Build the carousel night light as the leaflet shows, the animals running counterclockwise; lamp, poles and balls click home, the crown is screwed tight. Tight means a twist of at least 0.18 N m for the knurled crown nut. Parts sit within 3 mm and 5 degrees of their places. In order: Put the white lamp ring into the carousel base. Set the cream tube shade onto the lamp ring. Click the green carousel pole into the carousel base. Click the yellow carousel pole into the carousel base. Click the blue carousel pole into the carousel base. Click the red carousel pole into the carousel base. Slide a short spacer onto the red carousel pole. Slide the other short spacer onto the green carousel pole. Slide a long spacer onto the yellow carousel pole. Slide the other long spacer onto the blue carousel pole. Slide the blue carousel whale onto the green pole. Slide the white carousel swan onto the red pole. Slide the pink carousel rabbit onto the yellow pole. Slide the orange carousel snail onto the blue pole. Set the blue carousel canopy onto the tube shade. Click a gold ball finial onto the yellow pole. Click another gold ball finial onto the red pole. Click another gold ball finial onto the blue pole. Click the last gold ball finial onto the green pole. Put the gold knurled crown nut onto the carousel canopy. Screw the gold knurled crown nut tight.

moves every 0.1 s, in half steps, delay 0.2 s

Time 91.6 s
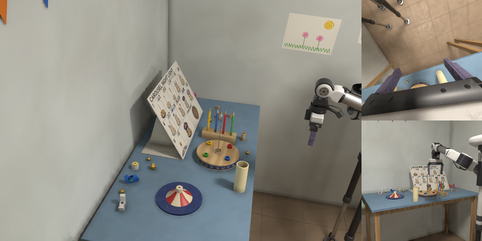C531 R647703561500600500465500406110e730673539

hold
R500494500
R500480500e500482500
R500464500e500464500
R500454500e500454500
R500456500e500456500
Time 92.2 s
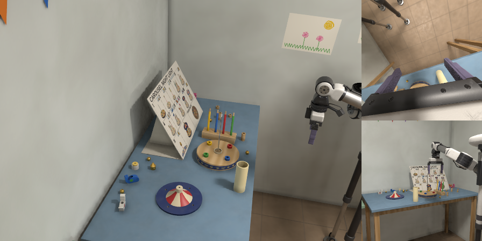C531 R647700561500600500465500406110e730672539

R500462500e500460500
R500478500e501472499
hold
hold
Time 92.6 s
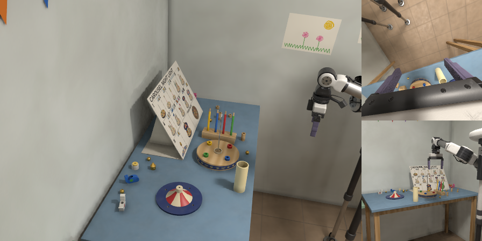C531 R647691561500600500465500406110e730662540

hold
hold
hold
Re495512497
Re486532491
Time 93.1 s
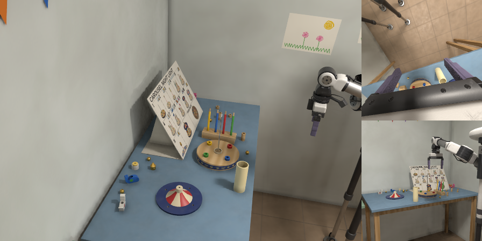C531 R647691561500600500465500406110e730661539

Re478546487
Re481538490
hold
hold
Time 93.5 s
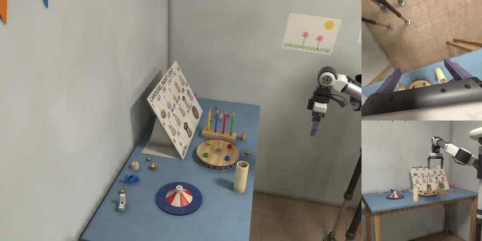C531 R647691561500600500465500406110e727666538

hold
B502501500
B506506502
B513512504
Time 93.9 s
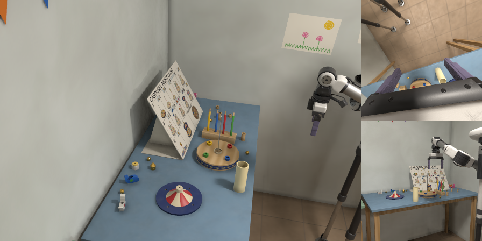C531 R647691561500600500465500406110e726669537

B520519506
B527524508
B533530509
B537534511
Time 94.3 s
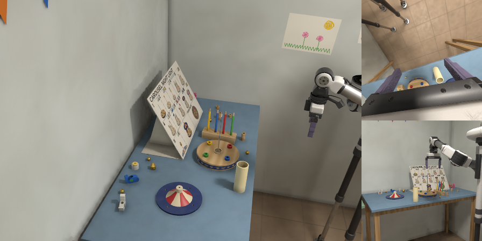C531 R641691557500600500466499406110e720669534

B540537512
B543540513
B545542513
B546542513
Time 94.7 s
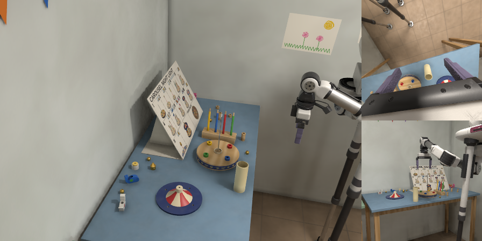C531 R626691546500600500469500405110e703669524

B545541513
B544540513
B541538512
B537534511
